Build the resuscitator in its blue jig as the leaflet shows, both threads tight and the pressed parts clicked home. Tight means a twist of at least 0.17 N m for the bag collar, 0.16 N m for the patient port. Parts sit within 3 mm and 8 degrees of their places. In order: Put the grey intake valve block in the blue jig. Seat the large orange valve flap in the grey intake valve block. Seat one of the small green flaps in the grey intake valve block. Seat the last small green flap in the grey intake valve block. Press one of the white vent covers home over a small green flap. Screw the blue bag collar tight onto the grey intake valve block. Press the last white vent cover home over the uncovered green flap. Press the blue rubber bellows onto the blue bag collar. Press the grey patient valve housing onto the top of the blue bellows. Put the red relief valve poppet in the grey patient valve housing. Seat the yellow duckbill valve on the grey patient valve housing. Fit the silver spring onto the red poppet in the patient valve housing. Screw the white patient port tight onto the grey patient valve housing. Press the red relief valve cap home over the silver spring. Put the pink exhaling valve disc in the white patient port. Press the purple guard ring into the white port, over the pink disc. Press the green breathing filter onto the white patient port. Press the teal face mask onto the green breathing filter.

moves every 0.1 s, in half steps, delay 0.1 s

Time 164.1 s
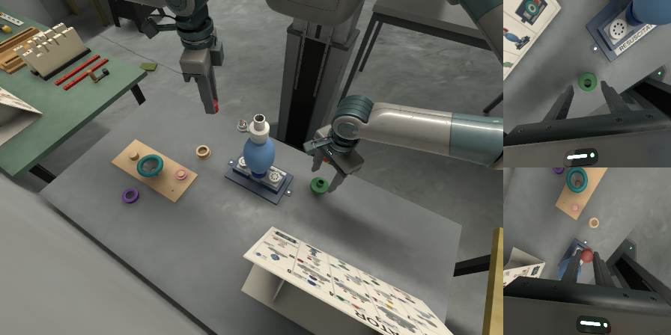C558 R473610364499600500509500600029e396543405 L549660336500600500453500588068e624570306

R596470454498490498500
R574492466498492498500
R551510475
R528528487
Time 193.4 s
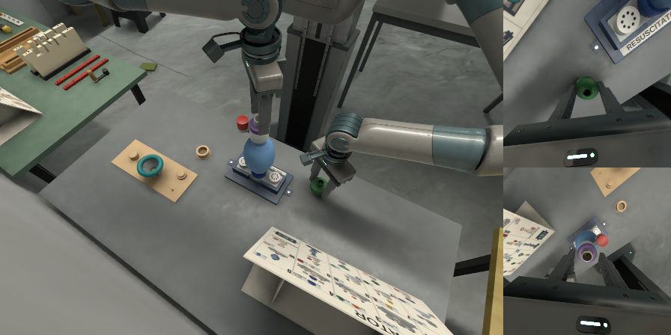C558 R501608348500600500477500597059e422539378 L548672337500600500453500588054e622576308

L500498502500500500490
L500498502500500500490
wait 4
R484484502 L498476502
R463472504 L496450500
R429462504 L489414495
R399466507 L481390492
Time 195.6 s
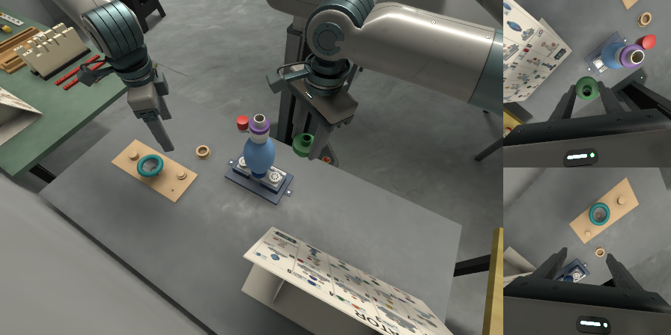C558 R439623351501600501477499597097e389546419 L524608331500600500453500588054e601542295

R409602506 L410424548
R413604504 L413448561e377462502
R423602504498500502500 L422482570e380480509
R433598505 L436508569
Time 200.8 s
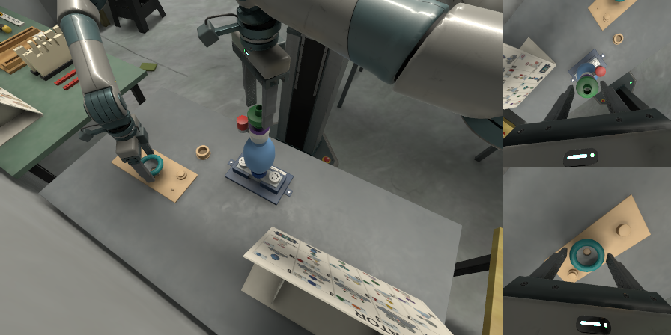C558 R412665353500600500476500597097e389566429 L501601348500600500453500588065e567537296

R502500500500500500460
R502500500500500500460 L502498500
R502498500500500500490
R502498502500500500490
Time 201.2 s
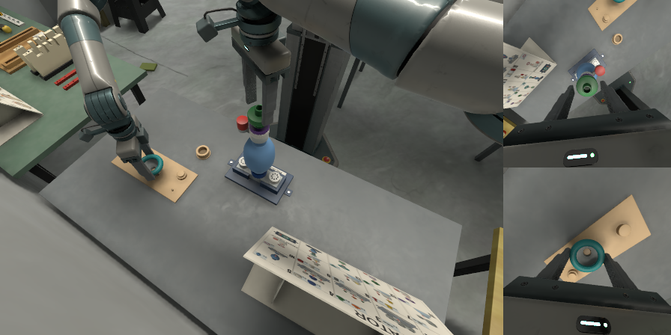C558 R412666353500600500476500597083e389567428 L501600348500600500453500588065e567536296

R502498502500500500490
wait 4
R502478500 L502478500
R504456500 L506458499500498500500
R512430499 L517442490498490500500
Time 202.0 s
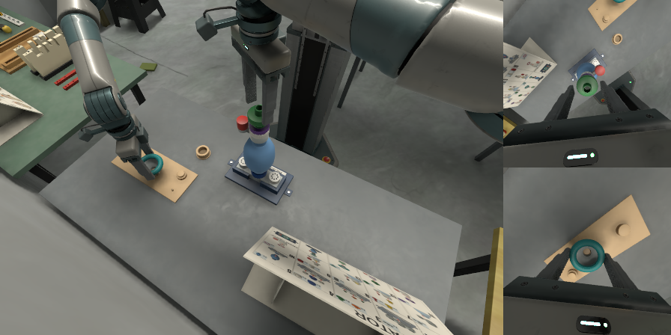C558 R412663353500600500476500597083e388565429 L501597348500600500453500588065e567534296

R522414500 L534442480500482500500
R540398500 L561450458500470500500
R557386498 L585464439500464500503
R571378498 L603478423500458500500e643492496
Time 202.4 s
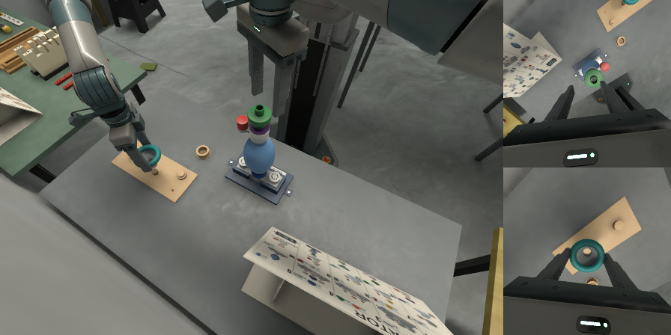C558 R417647353500600500477500597083e386558429 L508588342500600500441500580068e578529294

R577378498 L612492418500456500504e652498505
R579380499 L614504418500454500500e657506513
R583382499 L614514420500454500500
R587384500e513442453 L612522420498454500500
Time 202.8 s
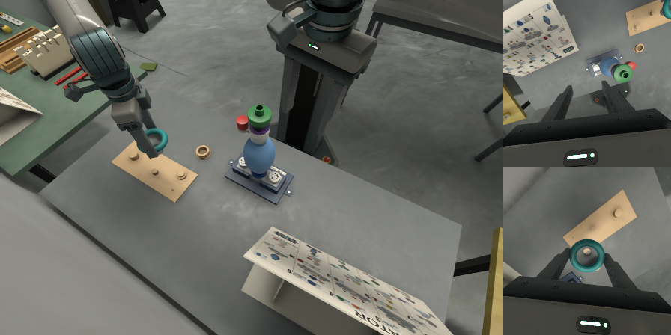C558 R430627352500600500477500597083e387549424 L527588327500600501422499562072e605530295

R589386498e518440448 L607530421498456498500
R593390498 L599542426498456498500
R597394499 L585552437498460498503
R601398499 L561554456498470500500
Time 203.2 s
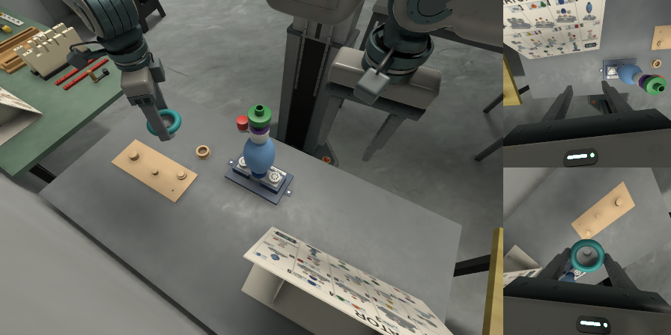C558 R446608351500600500477500597083e390539415 L544595314500600500408500540075e627535302

R605402500 L537550474498480500500
R607408498 L517534490
R611414498
R617422499
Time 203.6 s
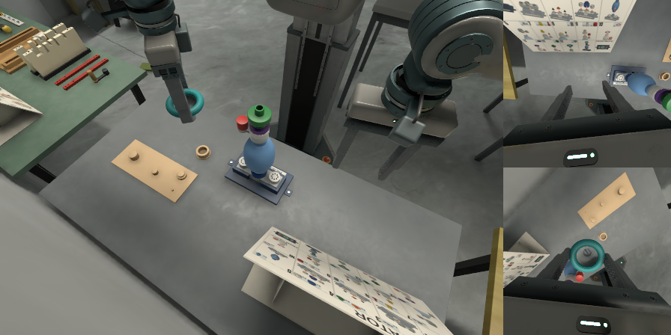C558 R464592350500600500477500597083e398530403 L549602311500600500405500532075e633538304

R623430500e571444421
R629442498e581450418
R631456498
R621478499
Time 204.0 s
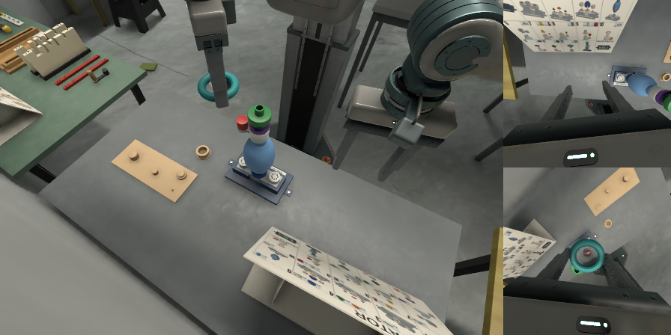C558 R485582349500600500477500597083e411521388 L549602311500600500405500532075e633538304

R605496500
R574512502
R544520503
R520518504
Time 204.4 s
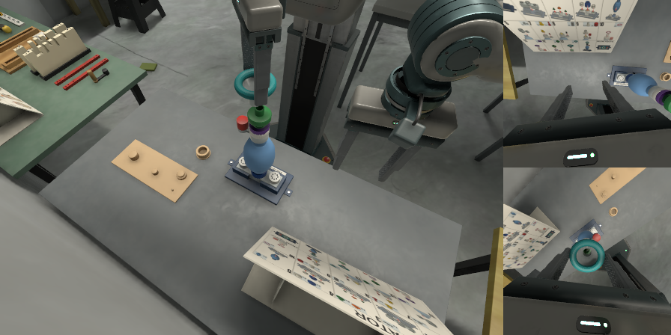C558 R499582348500600501476499597083e420520381 L549602310500600500405500532075e633538304

hold
R502502502
hold
hold
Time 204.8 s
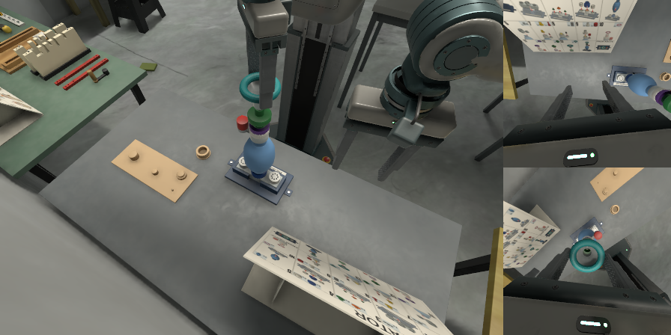C558 R501584348500600500477500597083e422521379 L549602311500600500405500532075e633538304

hold
R498498504
R495500506 L498496504
hold
hold
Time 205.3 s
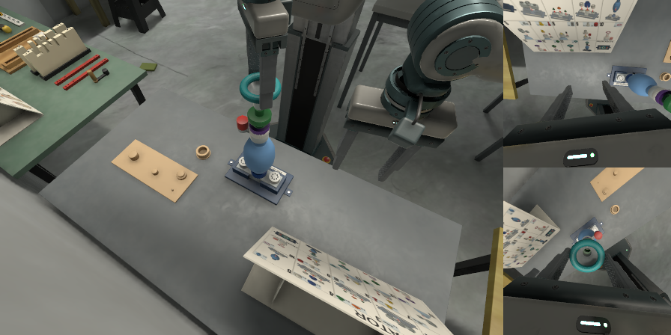C558 R501584348500600500477500597083e422521379 L549602311500600500405500532075e633538304

L498498504
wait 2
R500500504
R500504504
R500508504
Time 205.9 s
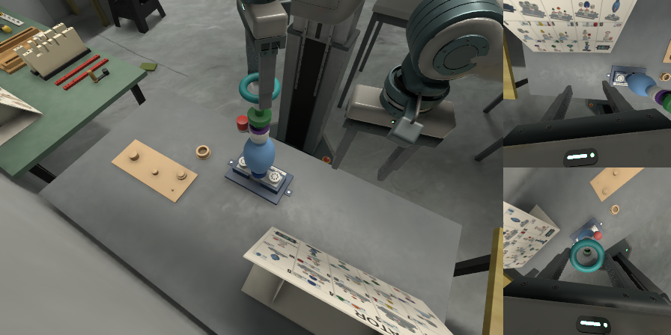C558 R501585348500600500477500597083e422521379 L548602311500600500405500532075e633538304

R500510502
R500510502
R500510504
R500510504
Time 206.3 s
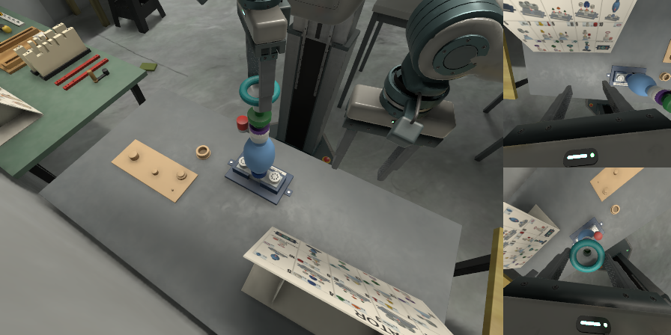C558 R501587348500600500477500597083e422523379 L548602311500600500405500532075e633538304

R500510504
R500510502
R500510502
R500510504
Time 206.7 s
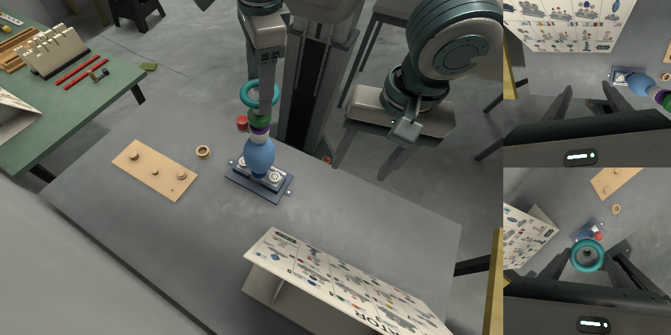C558 R501589348500600500477500597083e422524379 L548602311500600500405500532075e633538304

R500510504
R500512504
R500512504
R500512504
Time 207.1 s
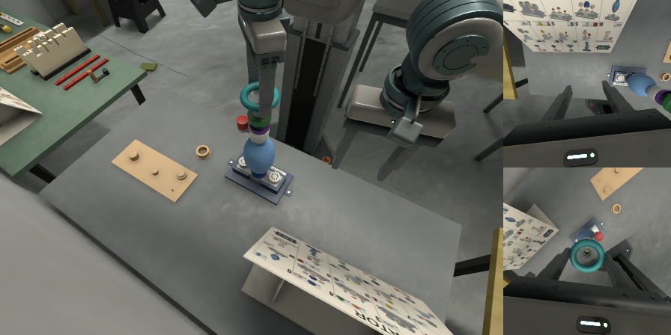C558 R501591348500600500477500597083e422525379 L548602311500600500405500532075e633538304

R500514504
R500516502
hold
R498498502
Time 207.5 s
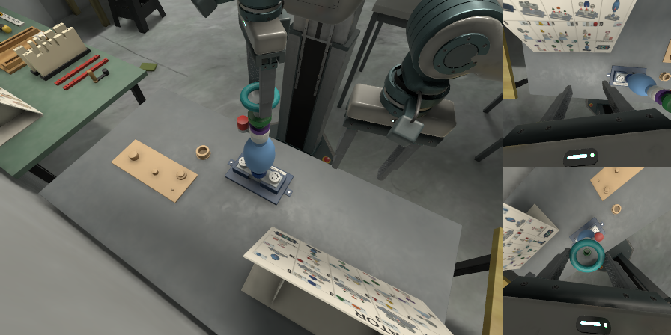C558 R501591348500600500477500597083e422526379 L548602311500600500405500532075e633538304

hold
hold
hold
hold
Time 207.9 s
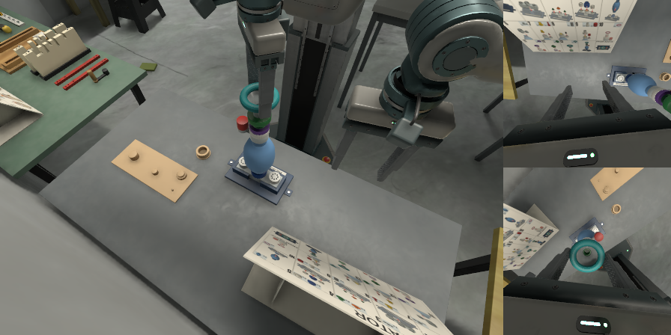C558 R501591348500600500477500597083e422526379 L548602311500600500405500532075e632538304

hold
R500500504500500500514
R500500504500500500510
hold
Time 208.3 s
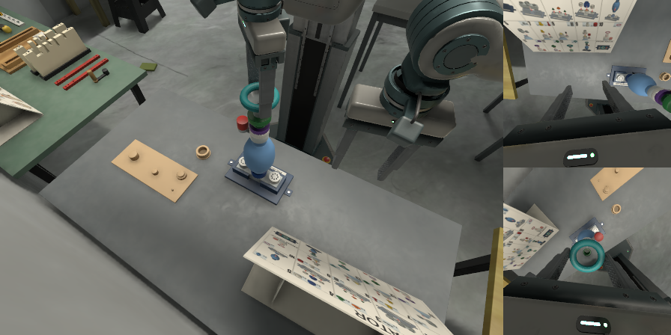C558 R501591348500600500477500597097e422526379 L548602311500600500405500532075e633538304

hold
R500488502
R500468502
R494452501
R482448500
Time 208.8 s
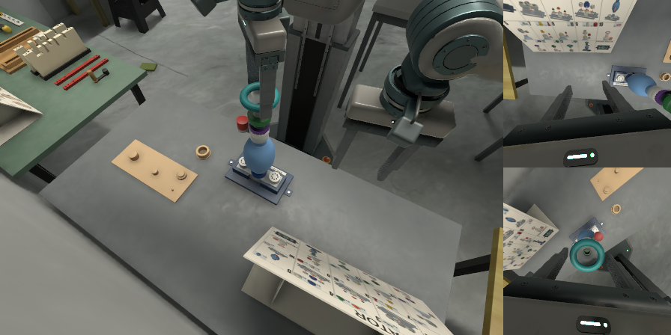C558 R501589348500600500477500597093e422525379 L548602311500600500405500532075e633538304

R456458497
R426474496
R396494498
R379512507
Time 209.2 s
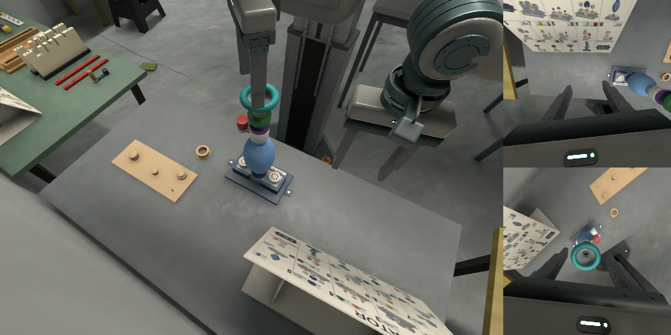C558 R493582347500600500476500597093e414521385 L548602311500600500405500532075e632538304

R371528520
R374538532
R378542545
R385546556e420532604
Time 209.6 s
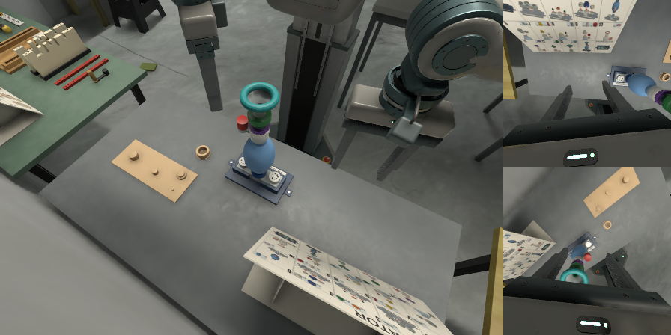C558 R474586350501600500476500597093e403526396 L548602311500600500405500532075e633538304

R392548568
R399550579
R408548586
R420544588
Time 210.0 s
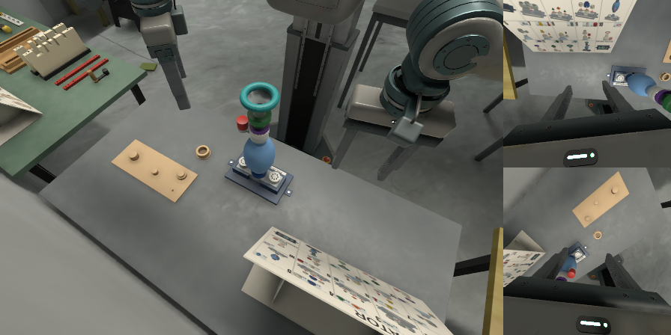C558 R455594360501600500476500597093e390531415 L548602311500600500405500532075e633538304

R437538582
R456528568
R473518547
R487508525
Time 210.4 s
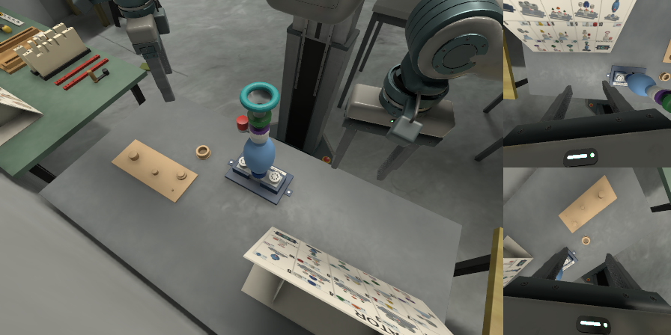C558 R444601374500600500476500597093e383536433 L548602311500600500405500532075e633538304

hold
hold
hold
hold
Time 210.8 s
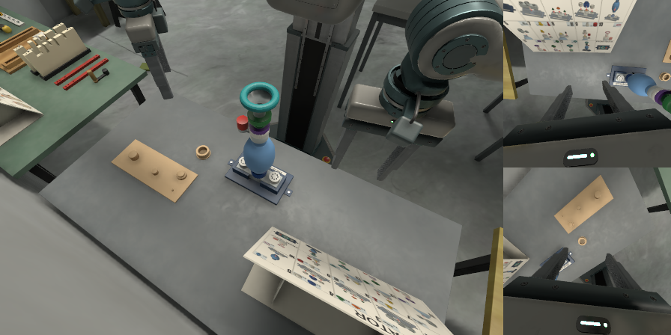C558 R442602377500600500476500597093e382537436 L548602311500600500405500532075e633538304

hold
hold
hold
hold
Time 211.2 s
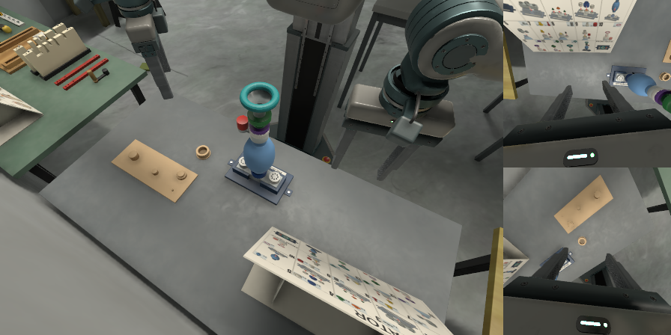C558 R442602377500600500476500597093e382537436 L548602311500600500405500532075e633538304

hold
hold
hold
hold
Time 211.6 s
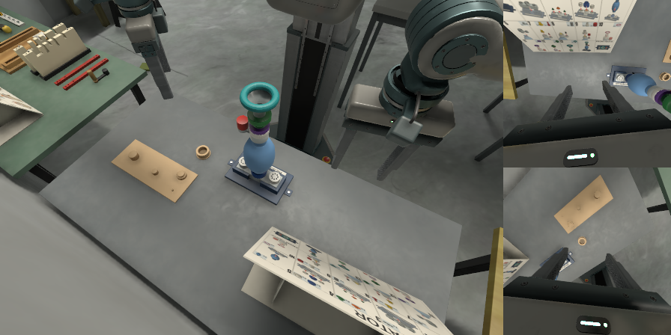C558 R442602377500600500476500597093e382537436 L548602311500600500405500532075e633538304

done
